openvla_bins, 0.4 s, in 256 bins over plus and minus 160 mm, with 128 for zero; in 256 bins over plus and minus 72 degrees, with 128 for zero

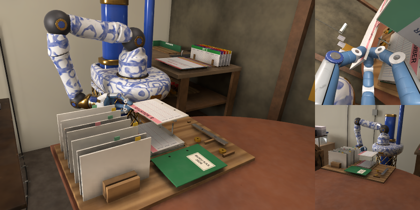R -113 4 956, 94 10 -33, 3 93 37, 0, tips 0 -10 146, 6 4 145, -4 5 145. Base. Camera 524, 6 -92 -39

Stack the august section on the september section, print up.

127 146 136 129 130 127 48 128 128 128 128 128 128 128 128 128 128 128 128
